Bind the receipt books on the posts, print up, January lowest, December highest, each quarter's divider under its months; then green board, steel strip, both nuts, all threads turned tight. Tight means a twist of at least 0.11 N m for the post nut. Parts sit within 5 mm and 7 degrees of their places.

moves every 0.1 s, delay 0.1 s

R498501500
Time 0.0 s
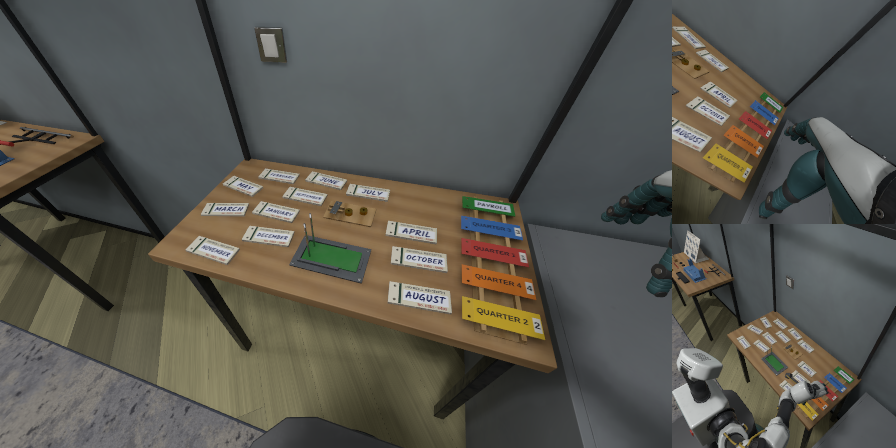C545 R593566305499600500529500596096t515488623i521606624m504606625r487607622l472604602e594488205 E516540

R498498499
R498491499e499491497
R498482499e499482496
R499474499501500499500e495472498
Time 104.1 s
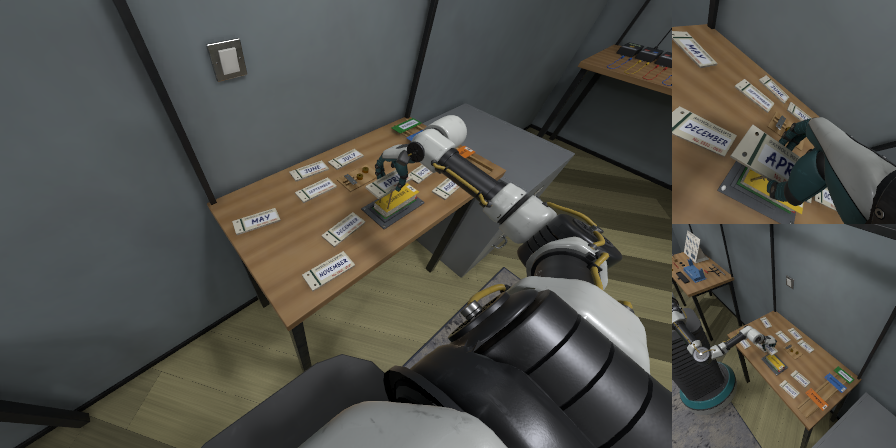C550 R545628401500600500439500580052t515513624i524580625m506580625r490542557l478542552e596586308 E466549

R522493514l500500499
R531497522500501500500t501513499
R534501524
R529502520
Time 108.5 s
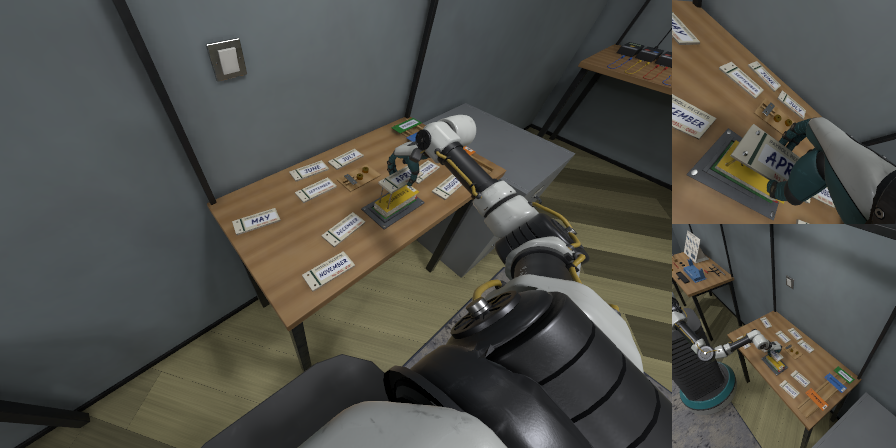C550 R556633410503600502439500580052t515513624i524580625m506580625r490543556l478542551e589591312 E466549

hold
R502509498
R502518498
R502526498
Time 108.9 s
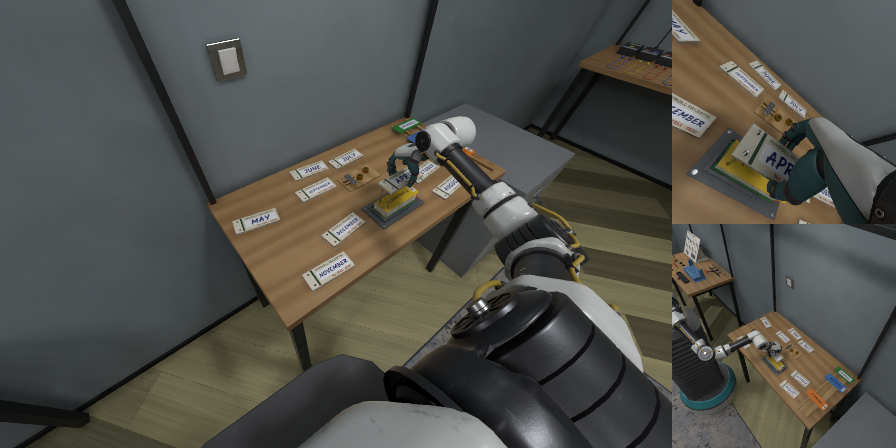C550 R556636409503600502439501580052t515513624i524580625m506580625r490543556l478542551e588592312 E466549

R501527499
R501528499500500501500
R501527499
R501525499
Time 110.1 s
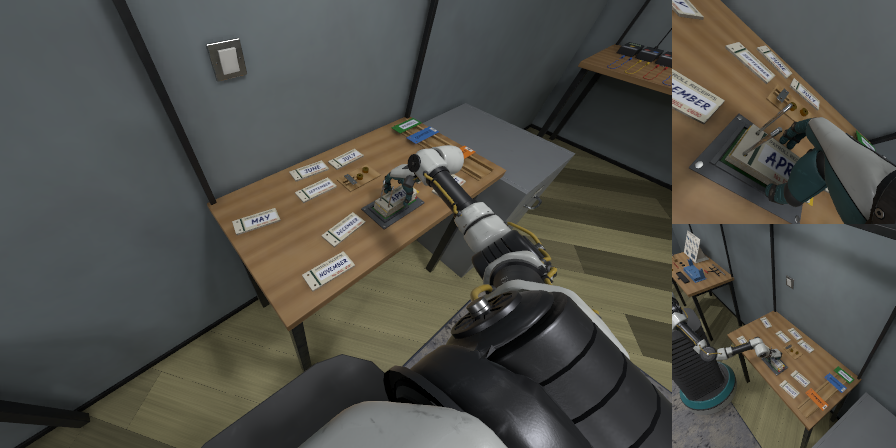C550 R556652409503600502439500580065t515507624i524586625m506587626r490542559l478541553e582600311 E466549

R501495499r500500504l500500503
R500484499r500500504l500500503
R497469498500501500500r500500502l500500502
R492456497500502501500r500500502
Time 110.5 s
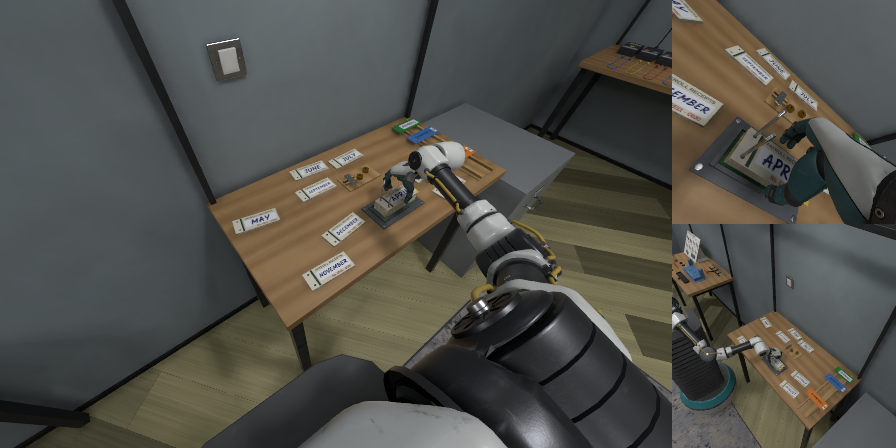C550 R555646409503600502440500580064t515507624i524586625m506586626r490541563l478540557e585598310 E466549

R486450496499503501500r500500502
R478452495499503501500r500500502l501500501
R467463493500503500500r500499501
R456479490500503500500r500499501
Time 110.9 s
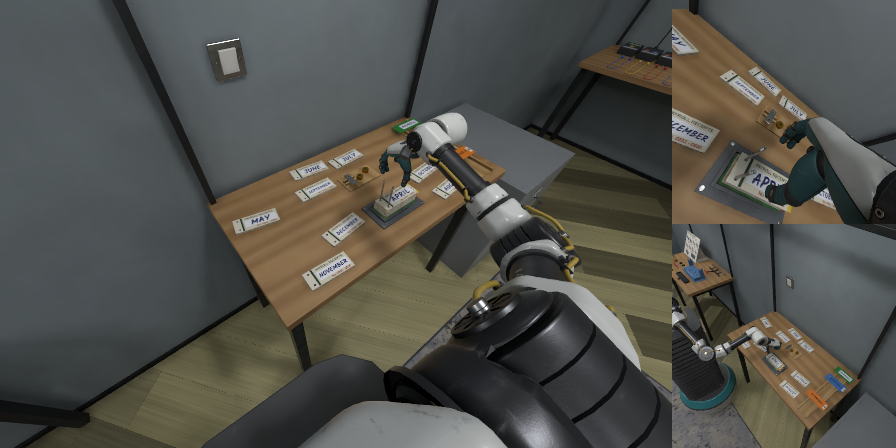C550 R546627408502600501443500582064t515507624i524586625m506586626r490541566l479540559e586593313 E466549

R448493489500503501500l500499501
R446500489
R446505489500502501500
R446510488500503500500
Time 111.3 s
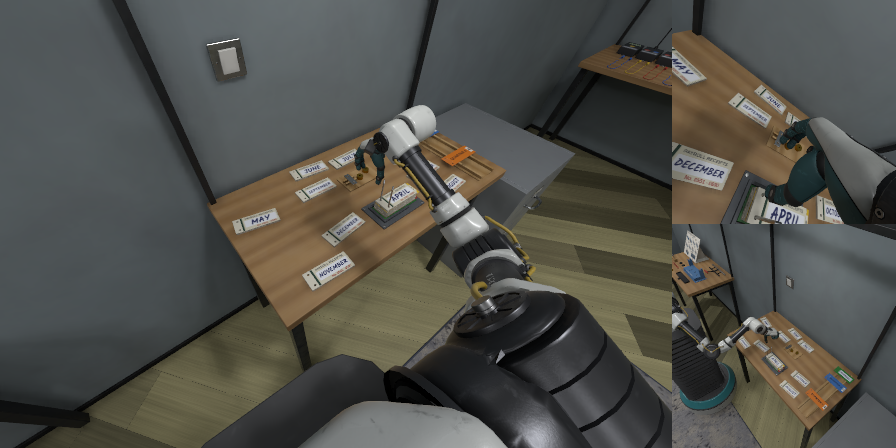C550 R525625404501600501446500584064t515507624i524586625m506586626r490540566l478539560e569606314 E466549

R447515489500503500500
R449517489500502500500
R449519489500502501500
R449520489500502501500
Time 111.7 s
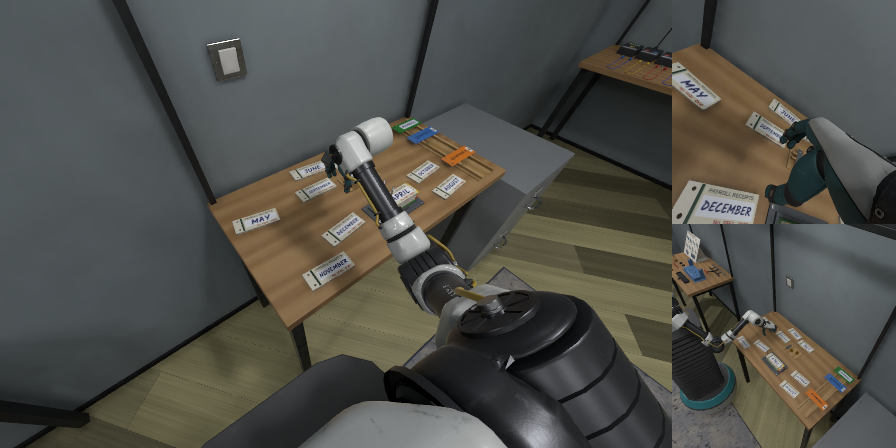C550 R503632400501600501449500586064t515507624i524586625m506586626r490540566l478539560e545616311 E466549

R450520490500503501500
R449520490
R449520490500502500500
R449520489500502500500
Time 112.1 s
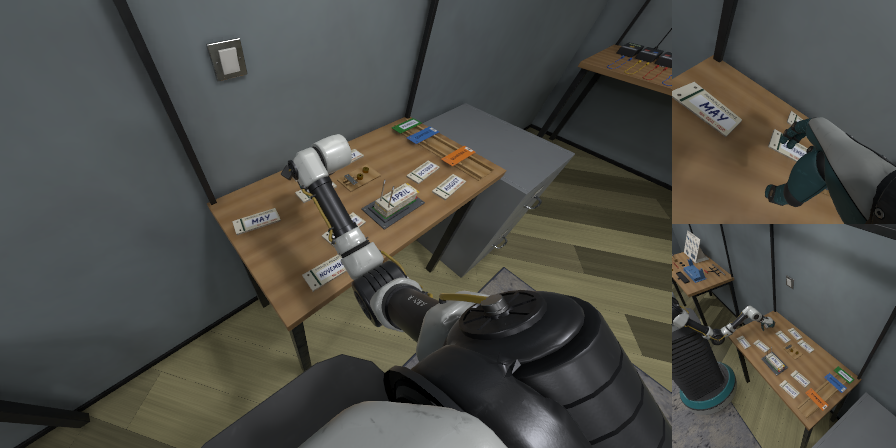C550 R482639396500600500452500588064t515507624i524586625m506586626r490540566l478539560e524618305 E466549

R450519489500503500500
R450519490500503501500
R449519490500503501500
R449520490
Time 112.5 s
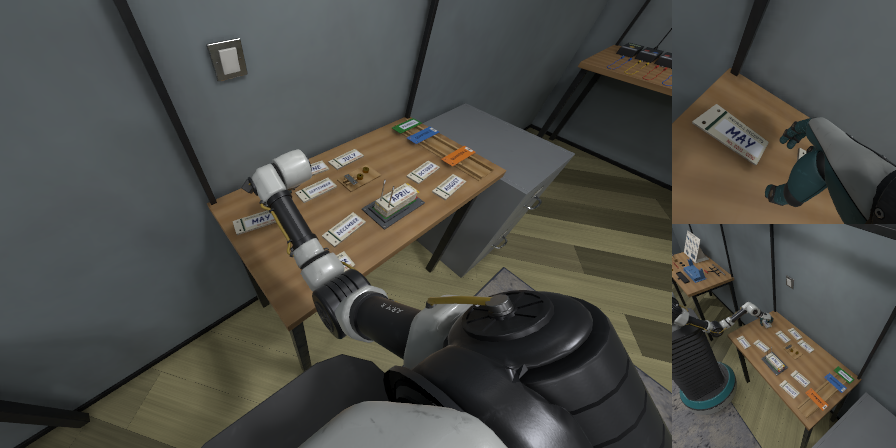C550 R461647392500600500455500590064t515507624i524586625m506586626r490540566l478539560e507616301 E466549

R455519490501502500500
R466518493501502500500
R480515495
R493507498
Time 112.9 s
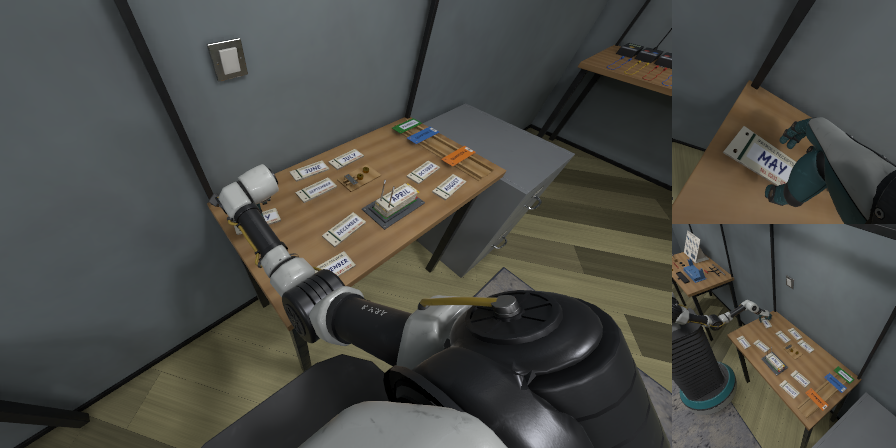C550 R446654390501600500457500590064t515507624i524586625m506586626r490540566l478539560e497611299 E466549

R500503498500500501500
hold
hold
hold
hold
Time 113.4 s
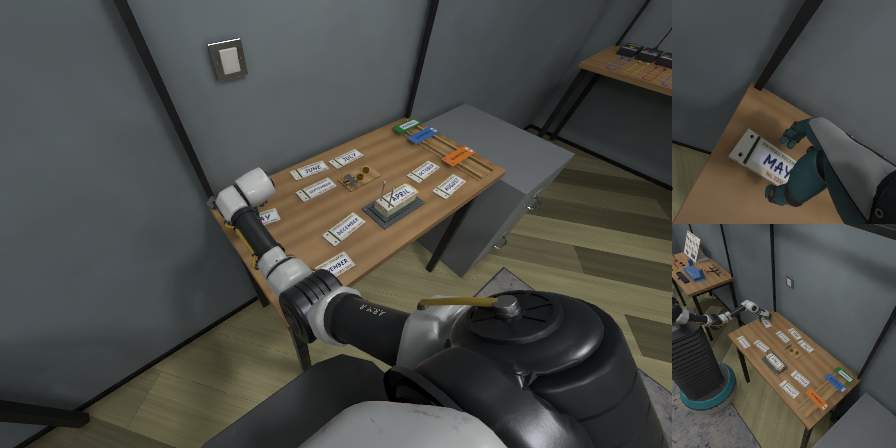C550 R445654389500600500457500590064t515507624i524586625m506586626r490540566l478539560e497611298 E466549

R502500501
hold
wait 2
R500507501
R499515503
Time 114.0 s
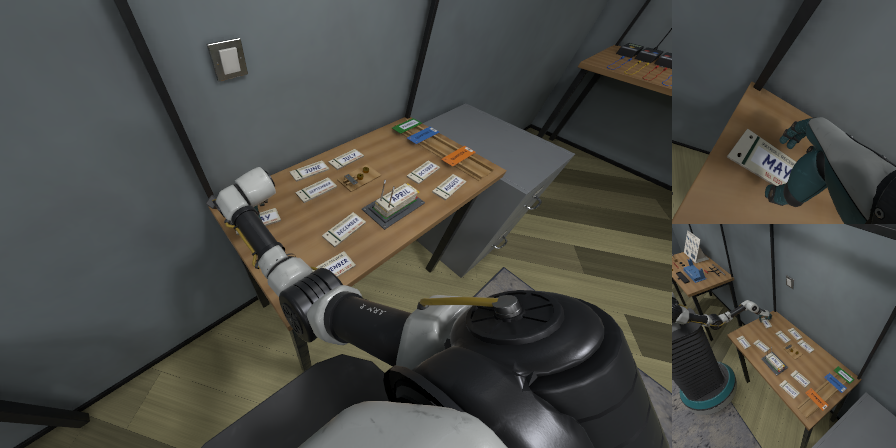C550 R445654390500600500457500590064t515507624i524586625m506586626r490540566l478539560e497611299 E466549

R500519502
R501516501t500505500i500494500m500495500
R501510500
R502505499i500494500m500495500
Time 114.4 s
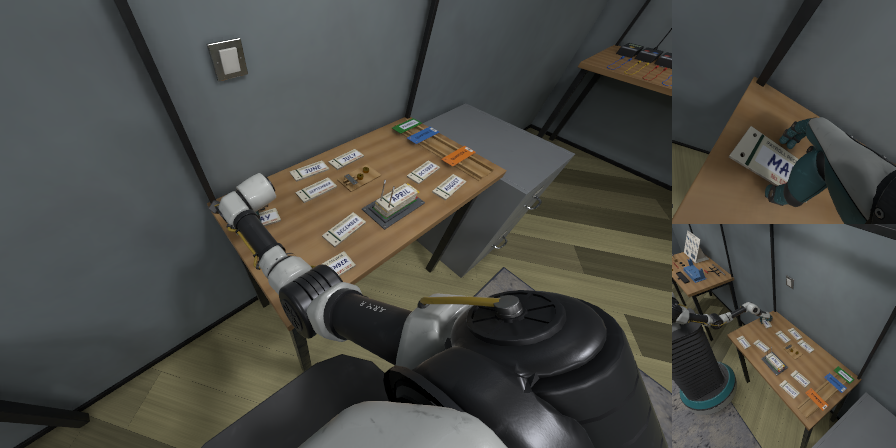C550 R444661391500600500457500590060t515509625i524583625m506584625r490540566l478539560e497610300 E466549

R502503498t500504500i500495500m500495500
Rt500504500m500495500
Rt500502500i500499500m500499500
Rt501507499i499498500m500499499r500500498l501501498
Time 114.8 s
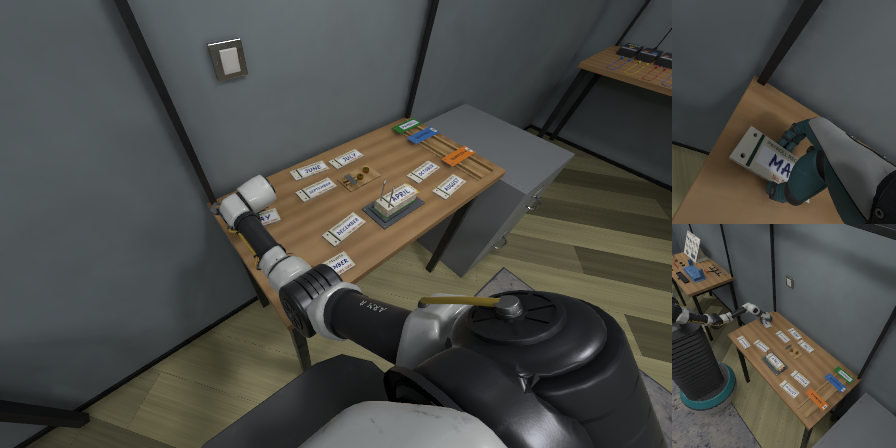C550 R444661391500600501457499590054t515511624i524579625m506580625r490540566l478539560e497610300 E466549

Rt501509499i499497500m500498499r500500497
Ri499495500m500497500l501501497
R502499499t501509500m500496500r500500497
R503494499i500494500r500500497l500500498
R502488499r500500497l500500498
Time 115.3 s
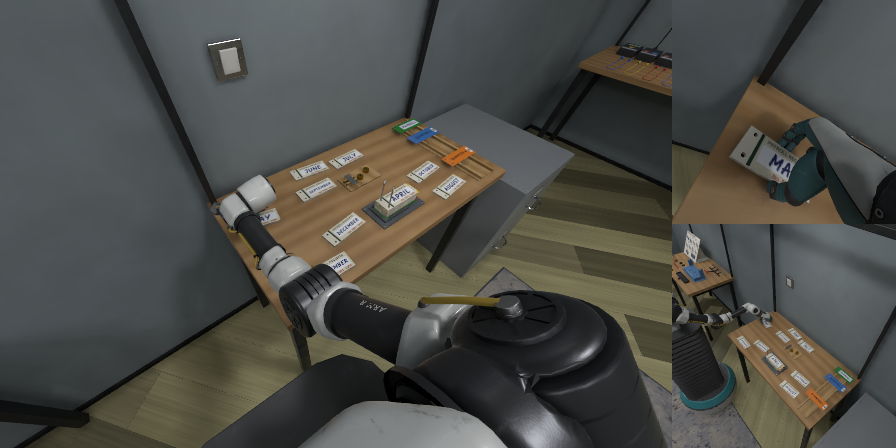C550 R444661391500600500457500590052t515512624i523579626m506580626r490540563l479540556e497610300 E466549

R502483499
R501487499r500500497l500501498
hold
Rl500501498
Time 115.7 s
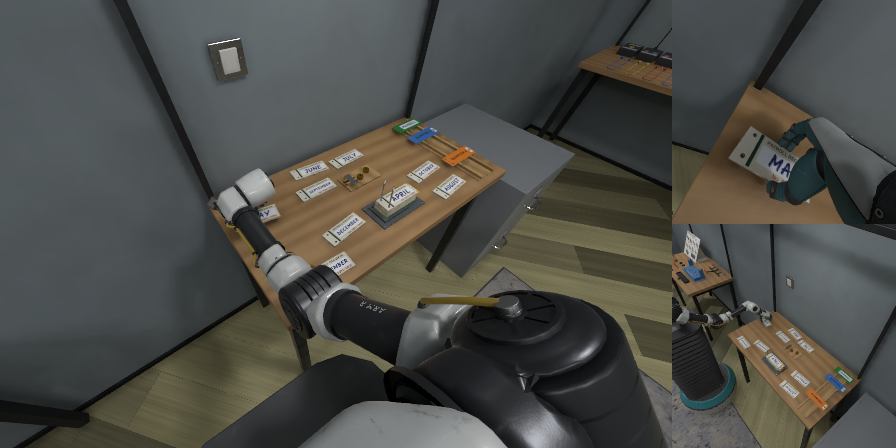C550 R444656391500600500457500590052t515512625i524579626m506579626r490540560l478540554e497610300 E466549

Rr500501498l500501498
R502500499
hold
Rr500502499
R506495500
R515487501500499500500
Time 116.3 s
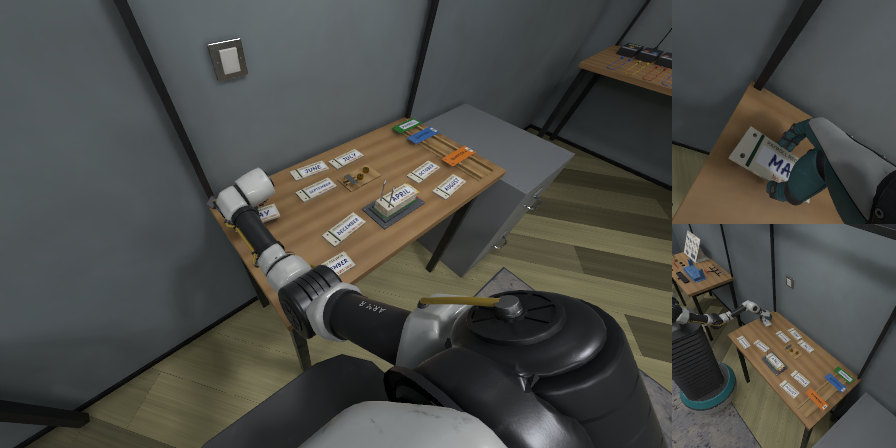C550 R444655391500600500457500590052t515512625i524579626m506579626r490542557l478542552e497610300 E466549

R529480503500498500500
R544478504500497500500
R555479505500497500500
R558480505500497500500
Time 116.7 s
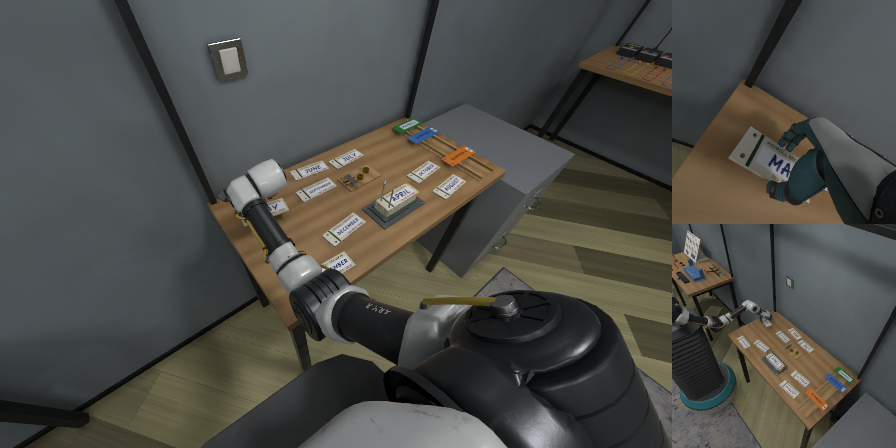C550 R457648392500600501455499589052t515512625i524579626m506579626r490543557l478542552e507616300 E466549

R557480506500497500500
R557480506499497500500
R557480506499497500500
R558480506499496500500
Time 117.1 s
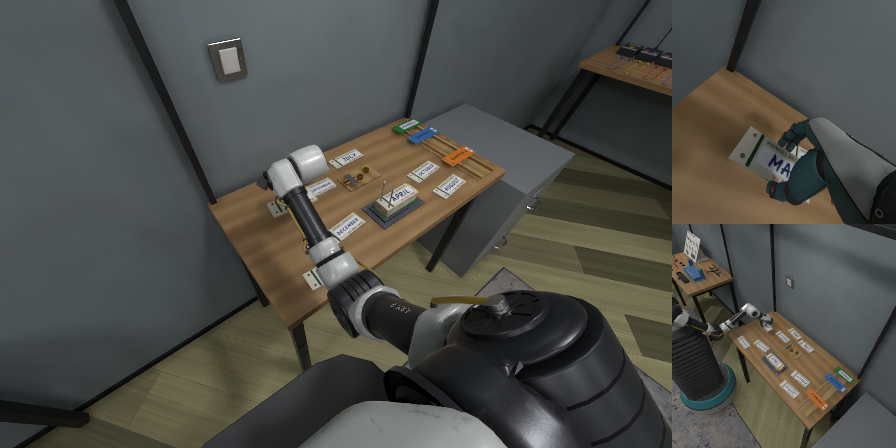C550 R480639394500600501451499587052t515512625i524579626m506579626r490543557l478542552e525619305 E466549

R557481506500496500500
R558480506500497500500
R558481505500497500500
R558481506500497500500
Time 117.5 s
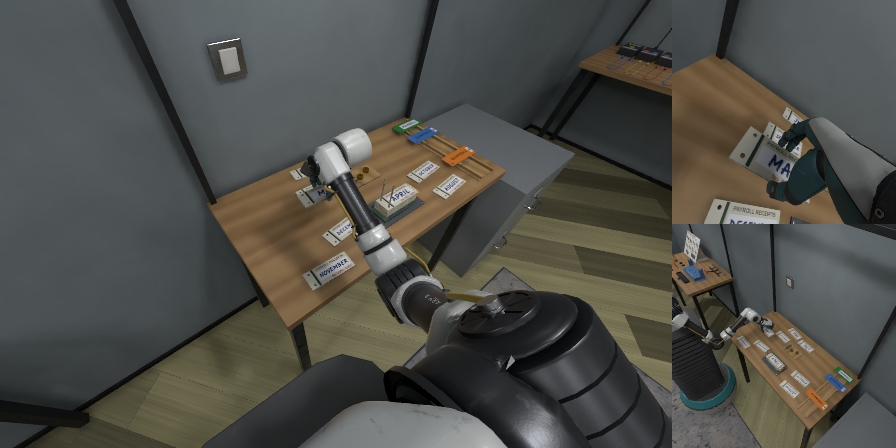C550 R502631396500600501447499585052t515512625i524579626m506579626r490543557l478542552e550616310 E466549

R559485506500497501500
R560488506499497501500
R561493506499496500500
R561497506500496500500
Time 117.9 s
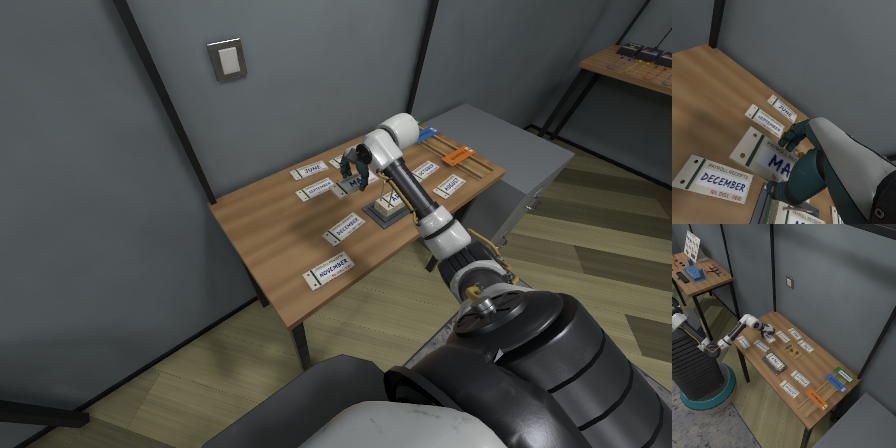C550 R525625398500600500443500582052t515512625i524579626m506579626r490543557l478542552e580602311 E466549

R554502505
R542505503500498500500
R527508501
R513509500
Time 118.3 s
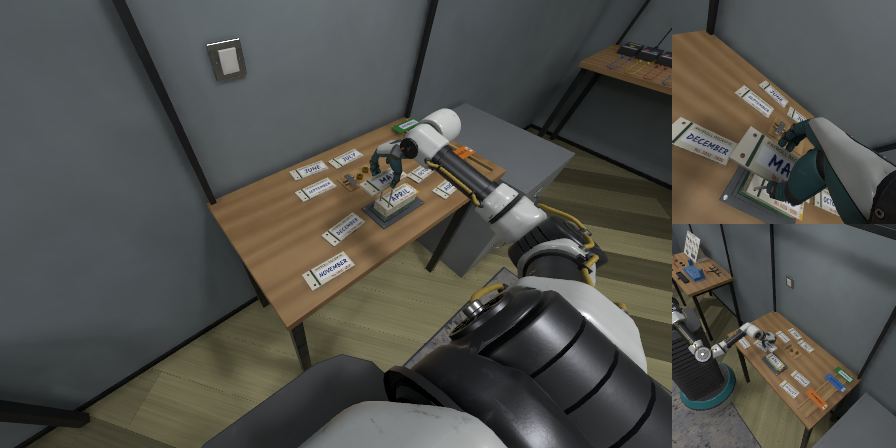C550 R544626400500600500440500580052t515512625i524579626m506579626r490543557l478542552e595586309 E466549

R505510499
R502510499
R502508498
R502507498
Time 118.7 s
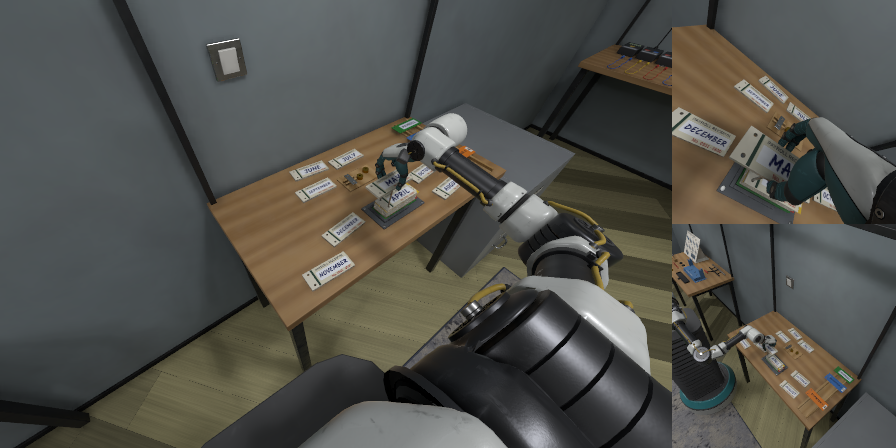C550 R545629401500600500440500580052t515512625i524579626m506579625r490543557l478542552e595587308 E466549

hold
hold
hold
R503496499t501511499i499494499m500496499
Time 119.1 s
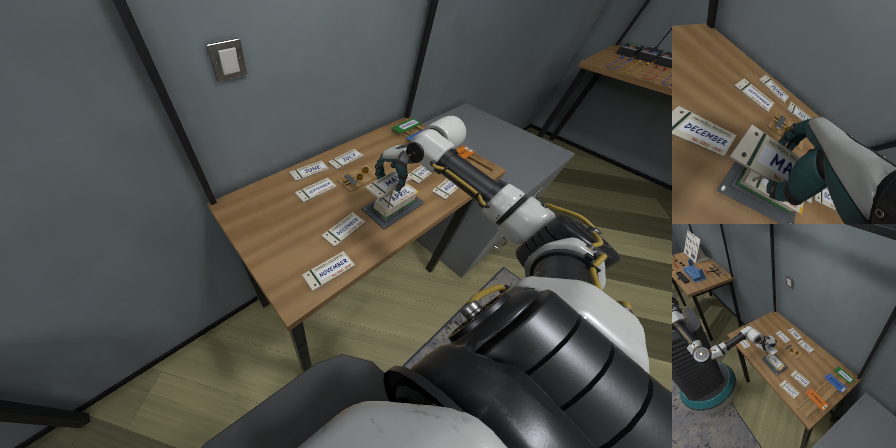C550 R545629401500600501440500580052t515512625i524579626m506579625r490543557l478542552e595588308 E466549

R504491500t501512499i499493499m500495499
R512490507t501513499l500500499
R522494515500500501500
R531498522500501501500r499501499
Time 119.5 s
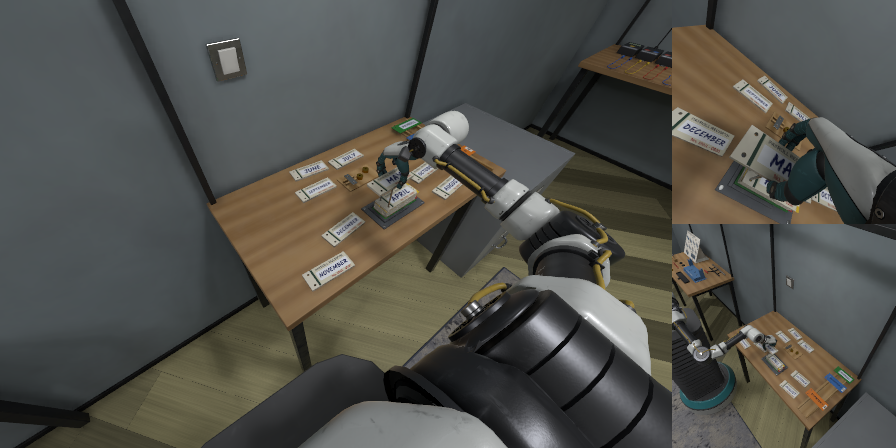C550 R548626403500600500440500580052t515512625i524579626m506579625r490543557l478542551e595585310 E466549

R533501524
R528502520
R521501515499500500500
R512501507
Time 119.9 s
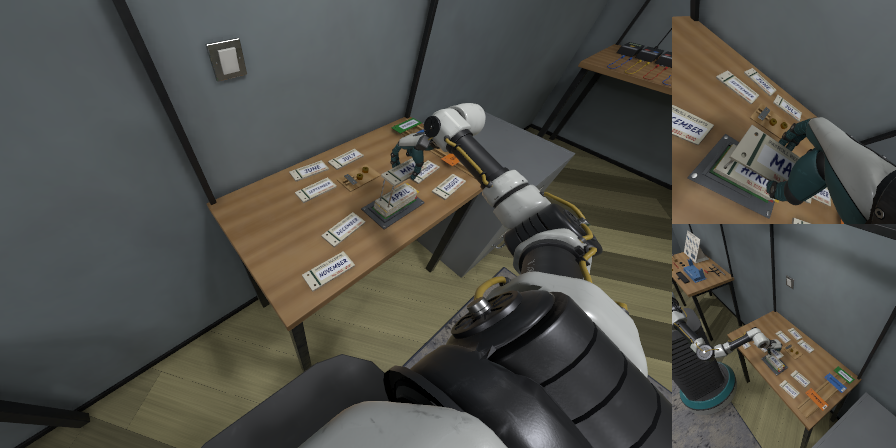C550 R559626412499600500440499580052t515512625i524579626m506579625r489543556l478542551e589587315 E466549

hold
hold
hold
R497502495
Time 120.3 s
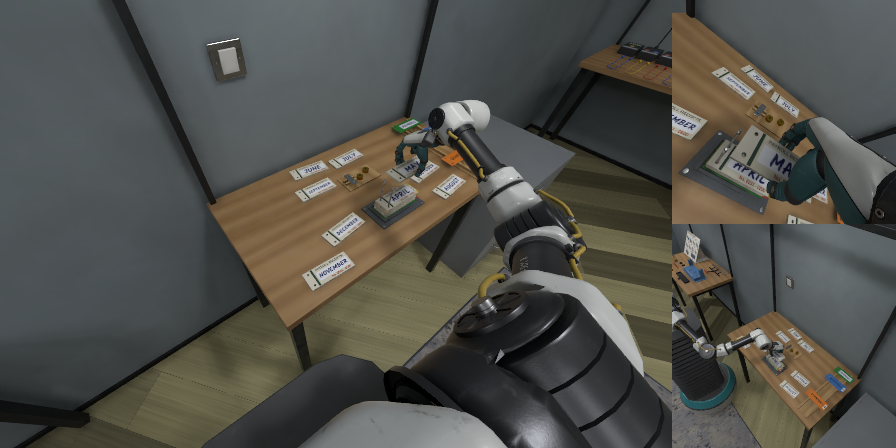C550 R561626413499600499440500580052t515512625i524579626m506579625r489543556l478542551e588587315 E466549

R493503492
R490504490
R491504491
R495505494
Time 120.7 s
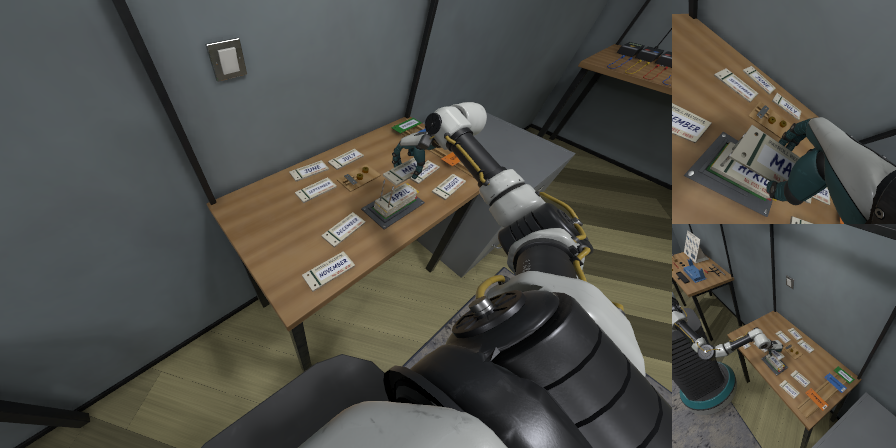C550 R557627410499600499440500580052t515512625i524579626m506579625r489543556l478542551e590587313 E466549

R500506497
R502508498500500500500
R502508498
R501506499
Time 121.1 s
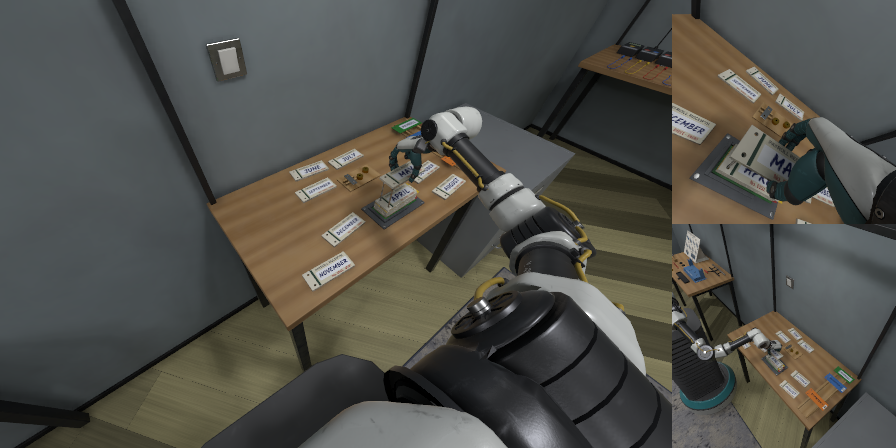C550 R556629410500600499440500580052t515512625i524579626m507579625r489543556l478542551e590588313 E466549

hold
R502501499
hold
hold
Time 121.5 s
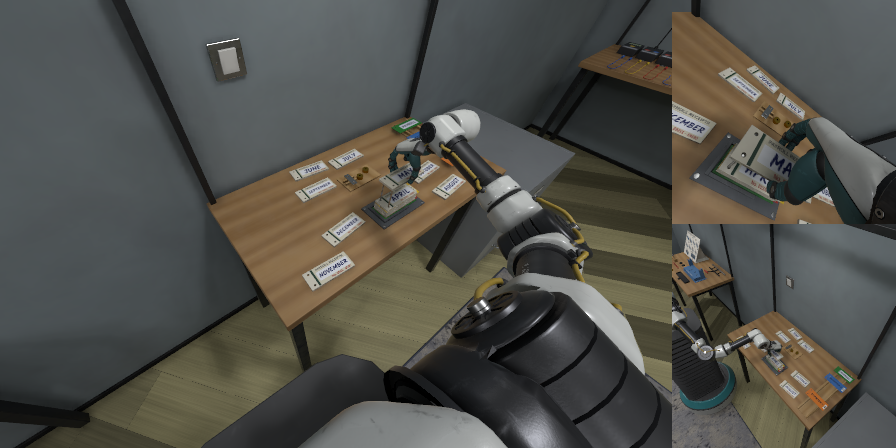C550 R556630410500600499440500580052t515512625i524579626m506579625r489543556l478542551e590589313 E466549

hold
hold
R501501498
hold
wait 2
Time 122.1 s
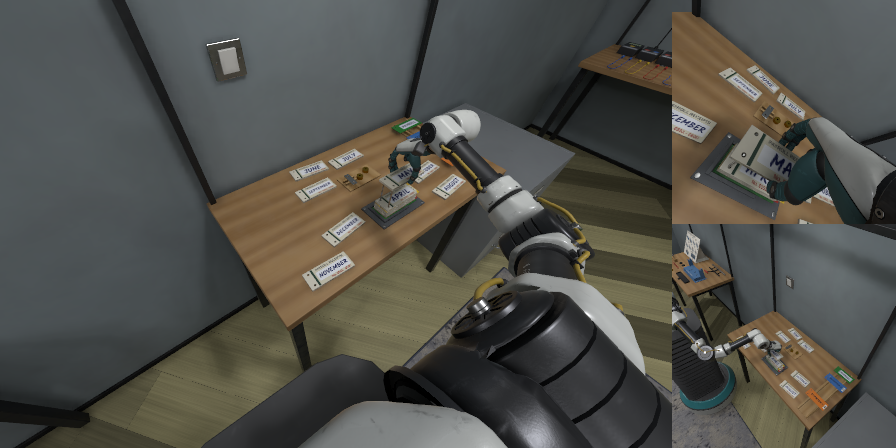C550 R556630409500600499440500580052t515512625i524579626m506579625r489543556l478542551e590589313 E466549

R502507499
R502511500
R502510499
R502504499
hold
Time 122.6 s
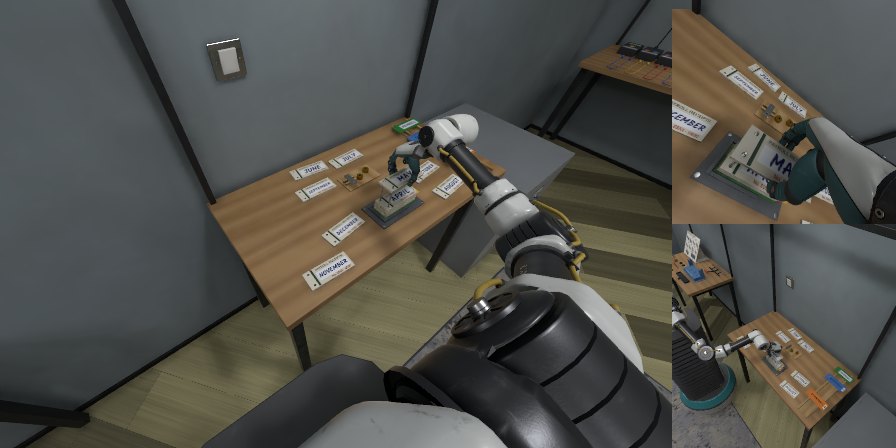C550 R556633409500600499440500580052t515512625i524579626m507579625r489543556l478542551e589590312 E466549

R502501499
hold
R502505499
R502512499
R501520499
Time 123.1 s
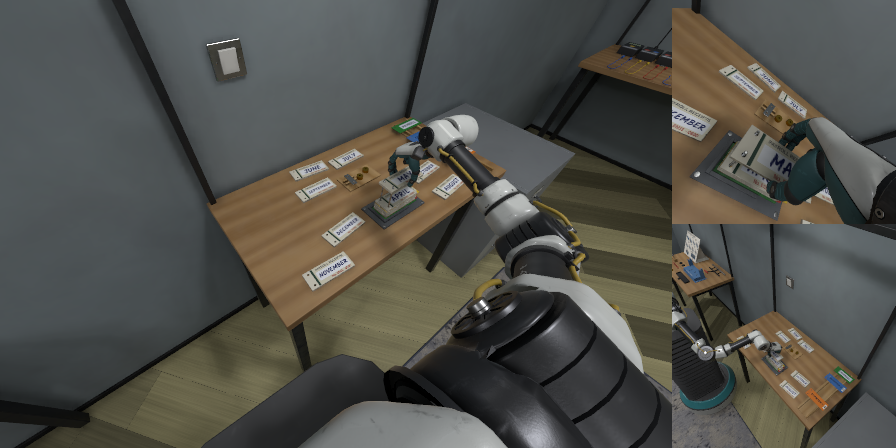C550 R556634410500600499440500580052t515512625i524579626m506579625r489543556l478542551e588591312 E466549

R501524499
R501525499t500513499i500493499
R501526499
R502524500
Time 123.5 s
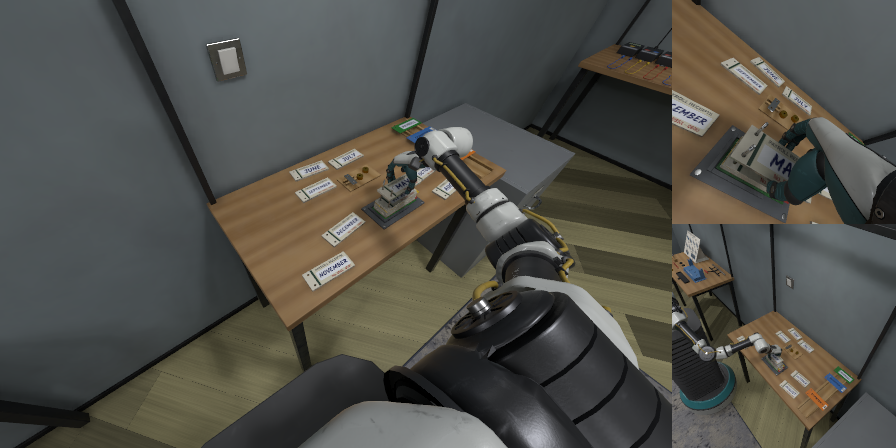C550 R556643409499600499440500580052t515512625i524579625m507579625r489543556l478542551e585596312 E466549

R502521500
R501514499t500506500i500497500m500498500
R502508499t501500500i499500500m499500500
Rt500498500i500502500m500502500
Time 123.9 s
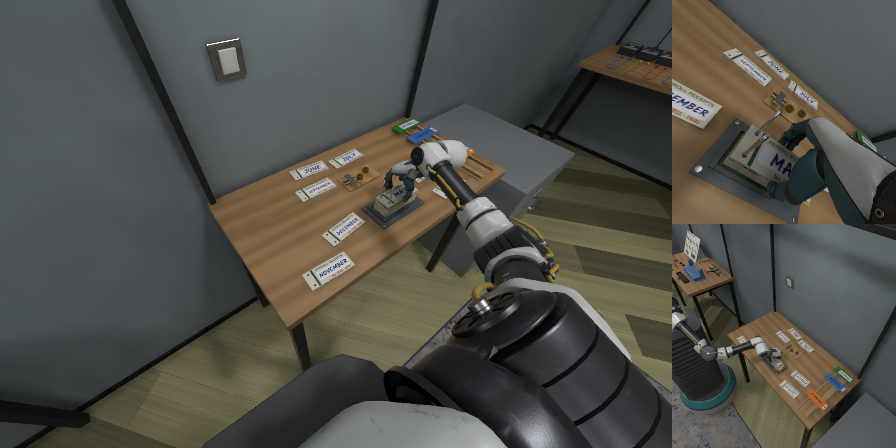C550 R556650410500600499440500580053t514512625i524579626m507580626r489543556l478542551e582599312 E466549

Rt500496500i500504500m500504500
R501501499t500495500i500507500m500507500r500499502l500499501
Rt500496500m500505500r500498505l501497503
Rt500499500i500503500r500499504l500499504
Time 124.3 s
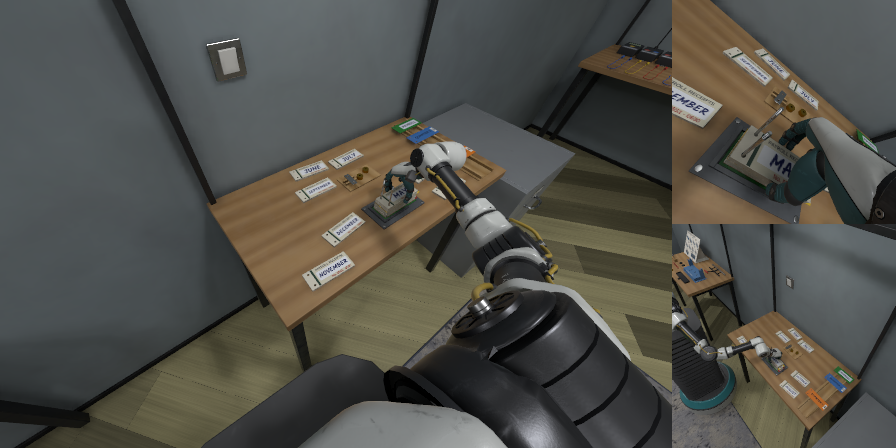C550 R556650410500600499440500580063t515507625i524585626m506585626r490543557l478541551e582599312 E466549

R501500499r501497504l501499503
R501491499500501500500r501498504l501500505
R500480499500503500500
R499468499501506500500r500500502l501500504
